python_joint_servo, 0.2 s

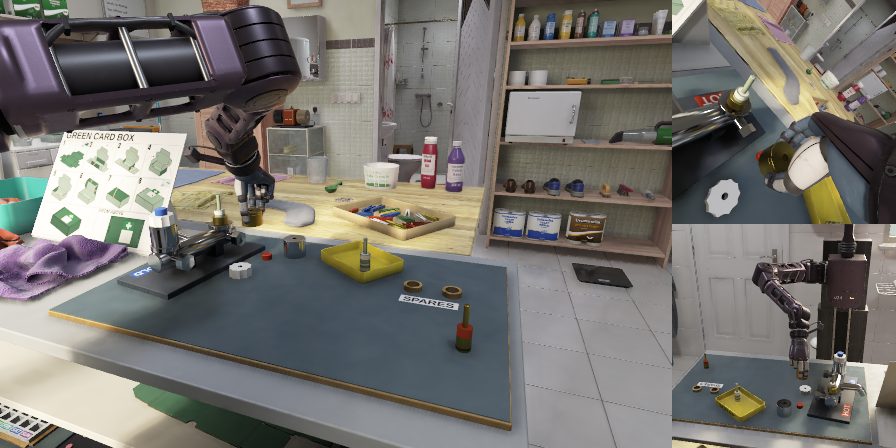R joints 102 37 -119 88 68 -44 58, 611 -142 924, -1 -1 -100, 99 15 -1, 34, tips 13 14 104, 21 61 105, 5 61 105, -9 35 47, -18 35 42. Torso joints 640. Base. Camera -88 -573 1155, 90 32 -30, 34 -94 -1
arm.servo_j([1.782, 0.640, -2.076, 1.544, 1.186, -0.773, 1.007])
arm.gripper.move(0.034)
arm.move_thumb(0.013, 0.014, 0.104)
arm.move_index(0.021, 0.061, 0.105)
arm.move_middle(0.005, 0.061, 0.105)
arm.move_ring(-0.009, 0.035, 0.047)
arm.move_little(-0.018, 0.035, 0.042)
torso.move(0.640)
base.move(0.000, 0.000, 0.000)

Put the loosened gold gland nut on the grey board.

arm.servo_j([1.696, 0.695, -2.101, 1.581, 0.997, -0.812, 1.249])
arm.gripper.move(0.019)
arm.move_thumb(0.014, 0.036, 0.099)
arm.move_index(0.019, 0.049, 0.102)
arm.move_middle(0.005, 0.050, 0.101)
arm.move_ring(-0.008, 0.035, 0.047)
arm.move_little(-0.018, 0.035, 0.043)
